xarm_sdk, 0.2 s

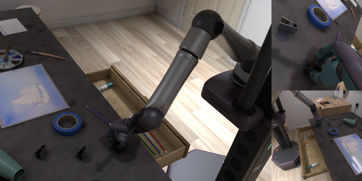R 125 581 785, 0 0 -100, 96 29 0, 13, tips 15 33 124, 24 62 125, 6 60 125, -10 40 65, -21 39 58. Camera -483 997 1628, 62 -48 -62, -54 -84 11
arm.set_servo_cartesian([124.5, 581.1, 785.4, -179.9, 0.0, 106.6])
arm.set_gripper_position(115)
arm.move_thumb(15.2, 32.8, 123.8)
arm.move_index(23.6, 61.9, 125.1)
arm.move_middle(6.1, 59.7, 125.0)
arm.move_ring(-10.2, 40.2, 64.6)
arm.move_little(-21.5, 39.3, 58.0)

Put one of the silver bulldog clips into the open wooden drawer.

arm.set_servo_cartesian([124.9, 580.9, 787.2, -179.9, 0.0, 106.6])
arm.set_gripper_position(0)
arm.move_thumb(15.9, 43.5, 121.4)
arm.move_index(22.6, 56.5, 123.6)
arm.move_middle(6.0, 55.6, 123.7)
arm.move_ring(-10.2, 40.2, 61.7)
arm.move_little(-20.4, 40.2, 55.5)
